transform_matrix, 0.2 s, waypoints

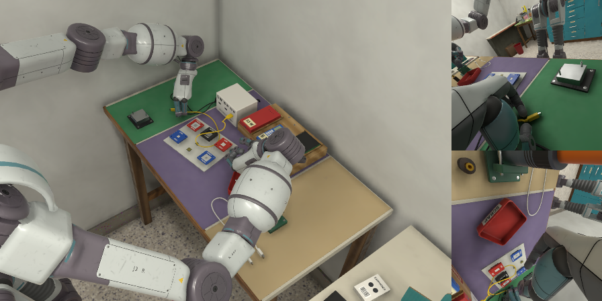R 718 -6 138, 29 90 -33, -79 3 -61, 13, tips 22 35 153, 23 82 155, 9 55 93. L 726 379 -1, -10 6 -99, 56 83 0, 6, tips 24 -39 133, 26 -77 135, 9 -55 93. Base. Camera 87 -815 1234, 40 55 -74, 82 -58 1
right matrix: 0.542 -0.788 0.292 0.718 -0.443 0.027 0.896 -0.006 -0.714 -0.615 -0.334 0.138; gripper: 0.013; thumb: 0.022 0.035 0.153; index: 0.023 0.082 0.155; middle: 0.009 0.055 0.093
left matrix: -0.826 0.556 -0.095 0.726 0.553 0.831 0.062 0.379 0.114 -0.001 -0.994 -0.001; gripper: 0.006; thumb: 0.024 -0.039 0.133; index: 0.026 -0.077 0.135; middle: 0.009 -0.055 0.093
base: 0.000 0.000 0.000

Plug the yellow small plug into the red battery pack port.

right matrix: 0.542 -0.788 0.292 0.718 -0.443 0.028 0.896 -0.007 -0.715 -0.614 -0.334 0.137
left matrix: -0.826 0.556 -0.095 0.726 0.553 0.831 0.062 0.376 0.114 -0.001 -0.994 0.000; gripper: 0.000; thumb: 0.025 -0.044 0.133; index: 0.027 -0.073 0.135; middle: 0.009 -0.054 0.092
